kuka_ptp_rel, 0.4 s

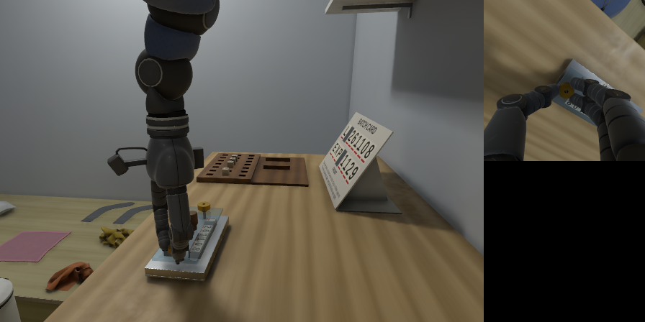R joints 90 129 -126 129 -61 -21 51, 115 -657 862, 0 1 -100, 84 55 0, 16, tips 0 -19 176, 15 18 178, -15 20 178. Torso joints 842. Base. Camera -298 -849 1122, 94 19 -27, 19 -98 -1

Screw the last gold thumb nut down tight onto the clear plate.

PTP_REL {A1 0.44, A2 0.44, A3 0.52, A4 0.36, A5 -1.19, A6 0.04, A7 20.52}
GRIP(1.0)
SET_torso({t1 -4.4})
